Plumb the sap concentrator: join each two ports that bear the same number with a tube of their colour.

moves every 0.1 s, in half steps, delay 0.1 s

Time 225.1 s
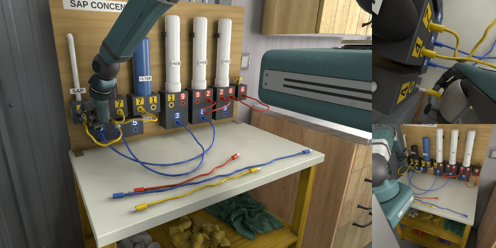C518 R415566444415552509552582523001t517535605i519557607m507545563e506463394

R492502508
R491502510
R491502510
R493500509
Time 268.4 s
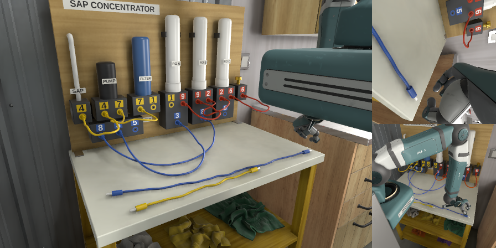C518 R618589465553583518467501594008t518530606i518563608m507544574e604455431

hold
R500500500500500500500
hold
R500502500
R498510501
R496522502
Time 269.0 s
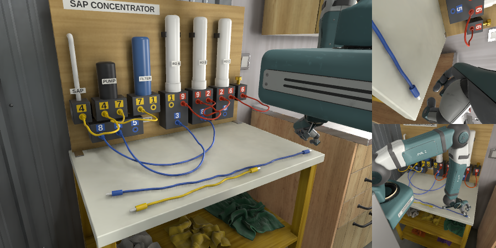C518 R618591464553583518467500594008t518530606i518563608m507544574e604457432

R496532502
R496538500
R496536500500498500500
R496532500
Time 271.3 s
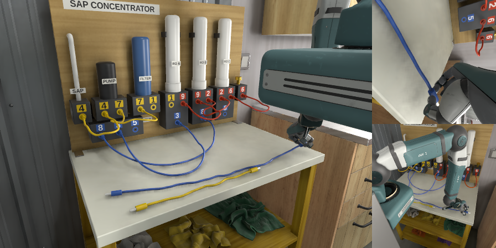C518 R612593469558579523451511587002t518534606i518558608m507544568e599458433

R459486526489470483500
R456492525489470483500t500507497m500500497
R456496525491470484500
R454500526491470484500m500500497
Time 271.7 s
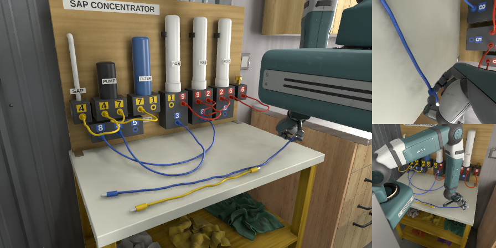C518 R603591474561573530435524572002t518534606i518558608m507544565e592455434

R452502525491468484500
R454502524491468484500
R454504524491470484500m500501499
R454504526493468483500
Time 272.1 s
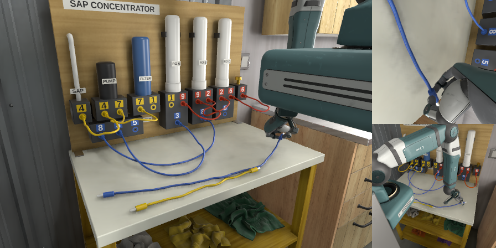C518 R594592480561568540424537554002t518534606i518558608m507544563e584455435

R454504526493468483500
R453504528493470483500
R453504528494470485500
R456504529493468483500
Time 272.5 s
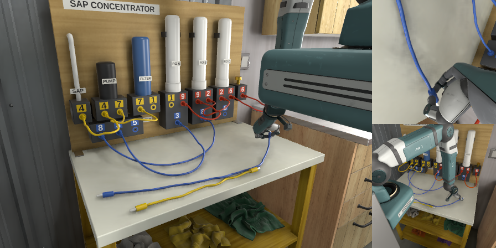C518 R584592487559562551419549533002t518534606i518558608m507545563e578456435

R458502533493468483500t500506497
R457502536493470483500t501507496i502492495
R457502538494470485500t500509495i502490494
R461502541493468483500t500507496i501492495
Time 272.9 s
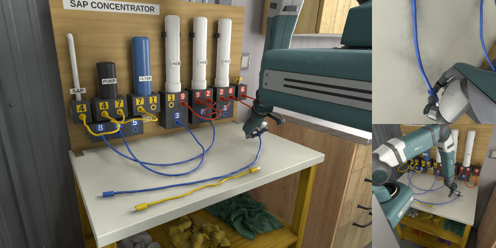C518 R576593494554559560420559514002t518534606i519558608m507545563e572458435

R464502543493468483500t500509496i502490494
R466500547495468483500t500507497i502492495
R466498549496468484500t500509496i502490494
R467496551494470485500t501511495i502489493
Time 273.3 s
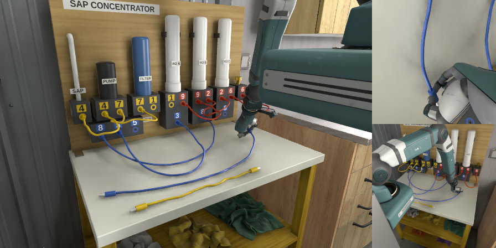C518 R569593504546555570428569493002t518534606i519558608m507545563e568462436

R469492550493470483500t501512494i502487492
R469488550496468484500t501514493i503486491
R468484548496468484500t501515492i501484490
R469480550494470485500t501511494i500488492
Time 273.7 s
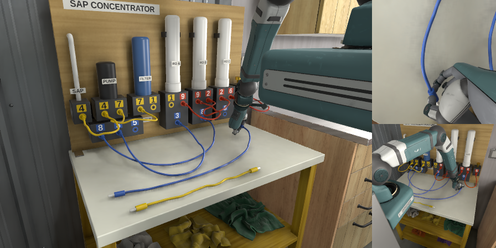C518 R562590515535553577441576474002t518535606i518558608m507545563e565466436

R471478549496480491500t501507497i502492495m500501499
R472478547498490496500t500506497i501493496
R477480538
R485486526
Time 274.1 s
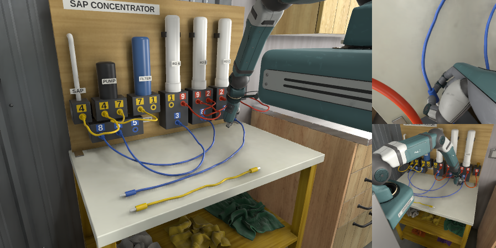C518 R556586525530553579447578467003t518534606i518558608m507546562e563469436

hold
R498498505500500500500t500508496i502491494m500499501
R499500503500500500500t500510495i502490493
R501500502t501511494i503488492
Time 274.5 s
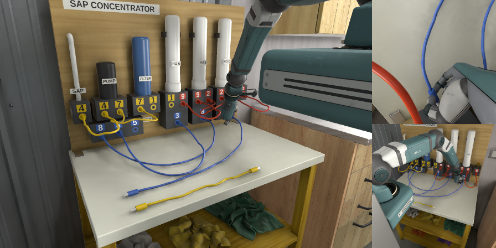C518 R555585527529553580447579468002t518534606i518558608m507545563e563470436

Rt501513493i503487491
Rt501515492i503486490
R500500504i503485490
R499500509
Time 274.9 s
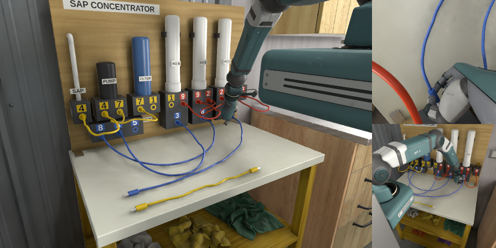C518 R555585527529553580447579468002t519535606i519558608m507545563e563470436

R498502512
R497502512
R497502512498500501500
R495502513
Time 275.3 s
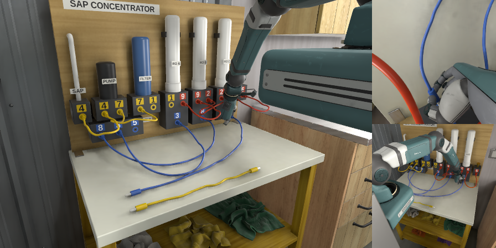C518 R554585529529552580447579468002t518535606i520558608m507545563e563472436

R495500513
R496498510
R497500508498500501500
hold
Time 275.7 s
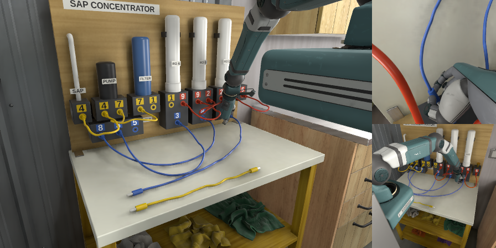C518 R553585531528552581448579468002t518535606i520558608m507545563e563474436

R499500503
hold
hold
hold
R498500505
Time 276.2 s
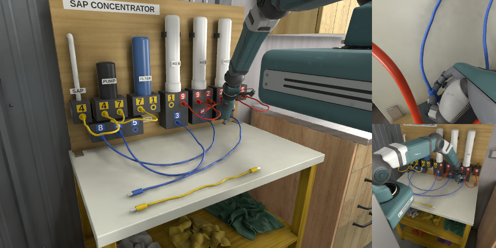C518 R553585531528552581448579468002t518535606i520558608m507545563e563474436

R496498506
R492496506
R492494506
R492492506498500501500
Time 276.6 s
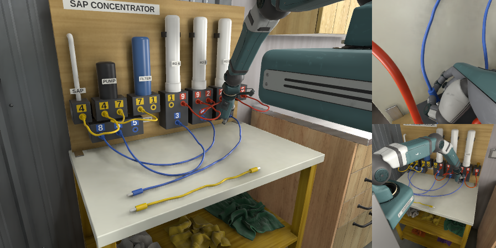C518 R552585531528552580448579467002t519535606i520558608m507545563e562474436

R492492506
R495494509
R497496512
R497500512
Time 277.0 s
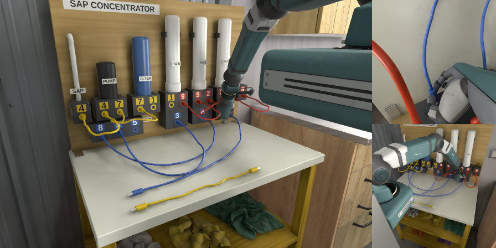C518 R552584531528553580448579467002t519535606i520558608m507545563e562474436

R494500511
hold
R494496511
hold
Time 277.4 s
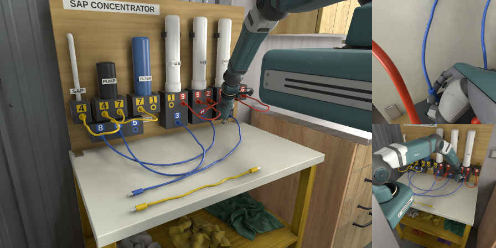C518 R551584532528552580448579467002t519535606i520558608m507545563e562475436

hold
hold
hold
R498496505
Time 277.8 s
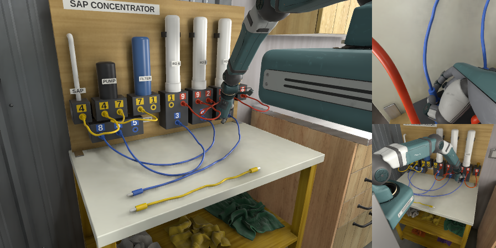C518 R551584532528552581448579467002t519534606i520558608m507545563e562475436

Rt500511495i501488493
R499498503t500504499i500496498
R500500500t500499500i500501500
R504500494t500497500i501503500
R510500483t500496500
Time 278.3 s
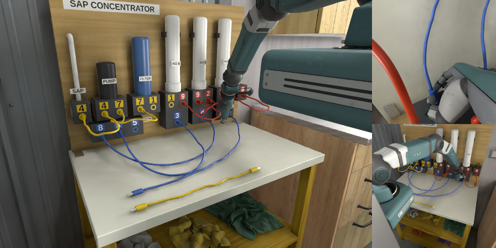C518 R551584532528552581448579467004t519533606i519559608m507545563e562474436

R517500473497502499500
R517500473t500499500i500501500
R510502483498502501500t500501500i500502500m500500501
R504500494t499501500i499502500m500499505
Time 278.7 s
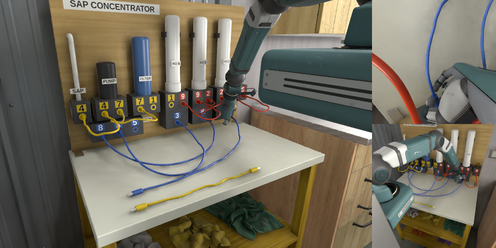C518 R554584527529553580448579467008t519531606i520562608m507545563e563469436

Rm500498507
Rm500498508
Rt499505500i499495500m499500507
Ri500495500
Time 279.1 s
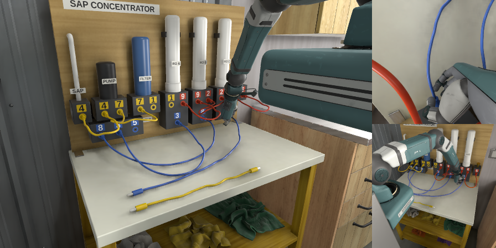C518 R554584527529553580447578467006t518531606i519563608m507543571e563469436

R498500501500502500500i500495500m500501503
Ri501494499
R498500501500500500500
R497500503t500501500i500495499
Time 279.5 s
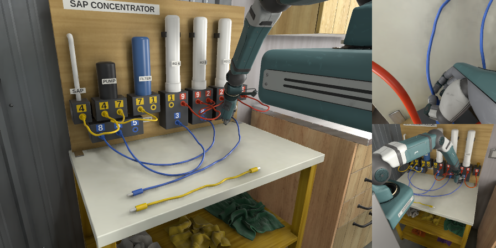C518 R554585527529553579447578467000t517536606i519556608m506543574e563469436

R498500505t500497500i500495499
R496498506
R496498510500498500500i501495499
R492496517i501496499
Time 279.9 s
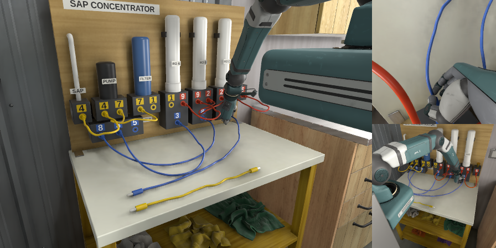C518 R554585528529553580447578467000t518533606i519552607m507544574e563471436

R490496517i501496499
R488494523t499502500i500499500
R486494528502498499500t499506498i500496498m500500498
R484494533t500509497i501493496m500500497
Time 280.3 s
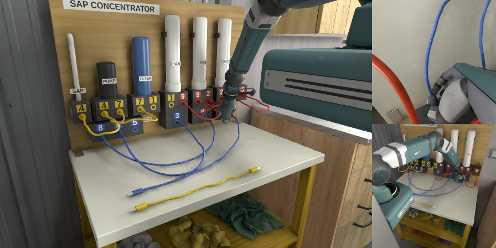C518 R553585528529554579447578466000t519534605i520551606m507544574e562473436

R483492536t500509496i502492496
R486492530m500500497
Rt499508497m500500497
R493492518m500500497
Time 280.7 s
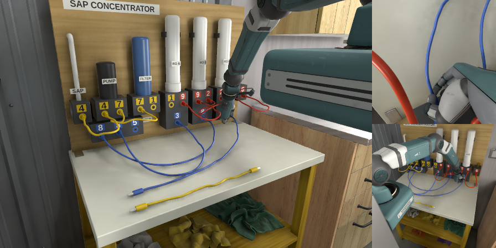C518 R552585529528554579447578466000t520536604i519551606m507544571e562474436

R499496507
R503496501m500500497
R506496498500502500500i502491496m500500497
R507496497t500509496m500500497
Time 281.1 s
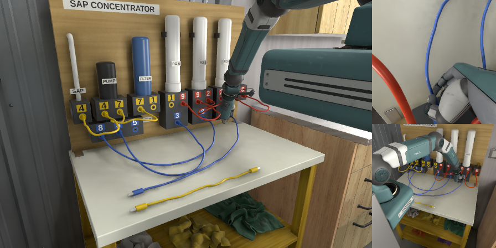C518 R552585529528553580448578467000t519535606i519551607m507544567e562472436

Ri502490495m500500497
R504498500i502491495m500500497
R504498500t499505498i501494497
Rm500501498
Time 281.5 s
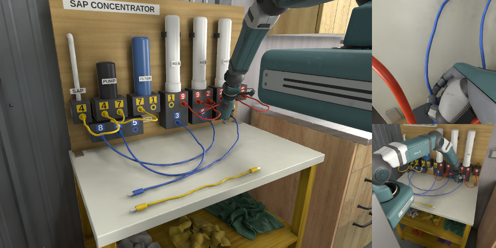C518 R553585529529553580447578467000t519535606i519551608m507544564e562471436

Rt499506497i501493496
Rt500507496i502492495
Rt500508496
Rt500505497i501496497m500500502
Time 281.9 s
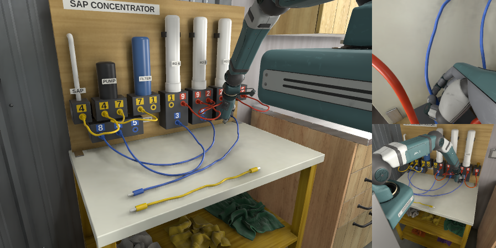C518 R553584529529553580447578467000t519536606i519551608m507545562e562471436

R499498498t499499499i499505499m499499507
R497494493t499495500i499511500m499500507
R496490484500498500500i499511500m500499509
R497486467
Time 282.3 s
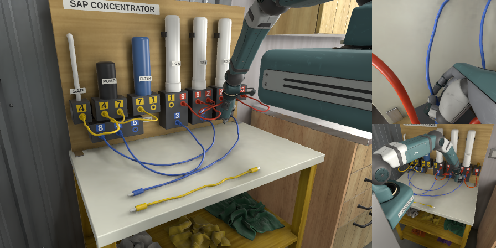C518 R553584528529553580447578467003t518533606i518559607m506544569e562469436

R503482446m500499504
R522484428498502501500i499500500
R538490415498504501500i500499500
R548494408500506500500
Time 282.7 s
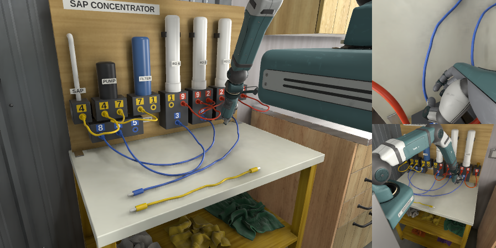C518 R557580513529553580447578467007t518531606i518563608m506543574e563456434

R547494411500508500500
R529496420499516507500
R507498434499524513500
R488500442501530517500
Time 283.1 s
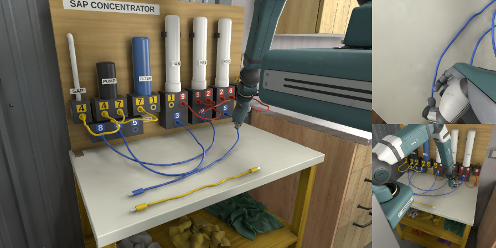C518 R563579497534554577442576472007t518531606i518563608m506543574e565446431

R478500442500532522500
R470500443500530522500
R464500446500530522500
R460502447499530524500
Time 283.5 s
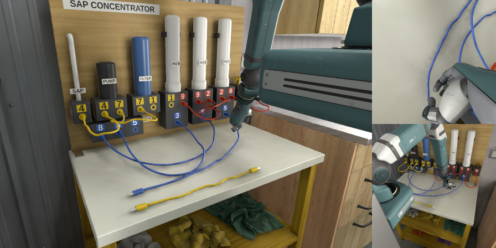C518 R557580483543560567424565490007t518531606i518563608m506543574e561443429

R457502449499528524500
R455502450498528525500
R454500448498528525500
R452500449498528525500
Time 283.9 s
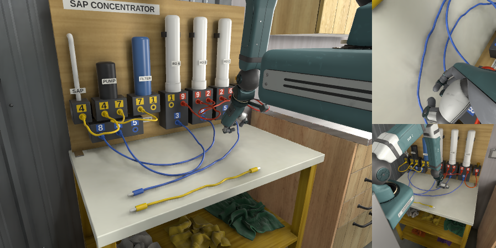C518 R548580471544569557413549507007t518531606i518563608m506543574e555441426

R450502449496526526500
R450504449496526526500
R449502452494526526500
R449502452494526526500
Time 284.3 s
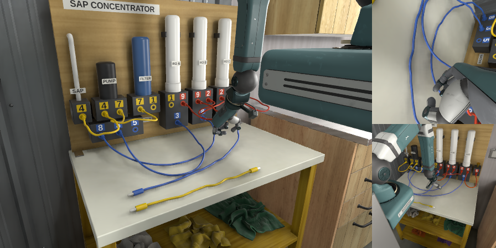C518 R538581460540579546409533524007t518531606i518563608m506543574e548440423

R448502450494526526500
R448502450492524527500
R447502451490524528500
R447504451490524528500
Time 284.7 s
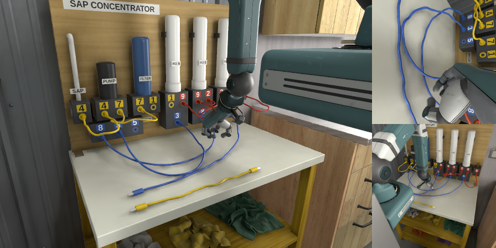C518 R528582451532588536409518538007t518531606i518563608m506543574e540441419

R447504451490524528500
R447502453488522527500
R447502453488522527500
R448504450486522528500
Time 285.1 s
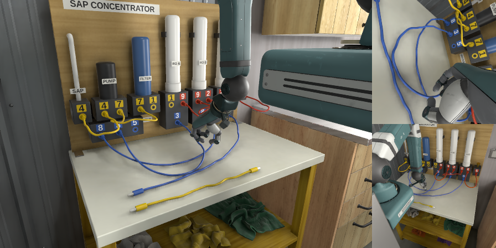C518 R517582440519595523415504552007t518531606i518563608m506543574e533442415

R448504450486522528500
R449506452486520528500
R448506450483520527500
R447506451481520527500
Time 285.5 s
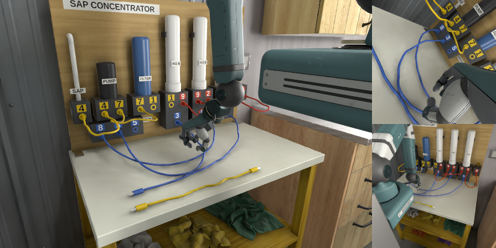C518 R504584428499600509426493567007t518531606i518563608m506543574e525445410

R447506453481520527500
R449506452480520526500
R449508452479518526500
R449510452479518526500
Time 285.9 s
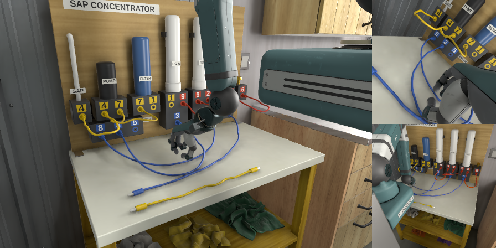C518 R493585417480598496439491578007t518531606i518563608m506543574e517449404

R451512451478518525500
R452516453478518525500
R453520455477516523500
R462524462478514520500
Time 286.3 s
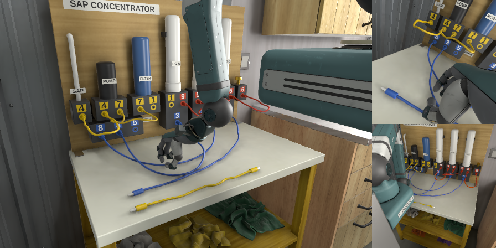C518 R482589407462591484451495587007t518531606i518563608m506543574e510456398

R470524471483512516500
R481518480488510512500
R488510488492506508500
R495504493
